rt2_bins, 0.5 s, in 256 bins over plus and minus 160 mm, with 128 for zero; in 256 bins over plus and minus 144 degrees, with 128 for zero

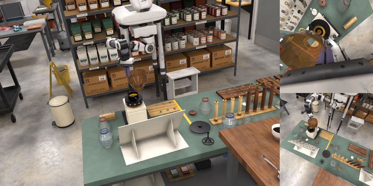R 705 -267 396, -1 1 -100, -53 -85 0, 4. Base. Camera 2299 -463 1117, -87 14 -48, 23 97 -12

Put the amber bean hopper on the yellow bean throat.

0 134 94 119 128 128 125 254 128 128 128
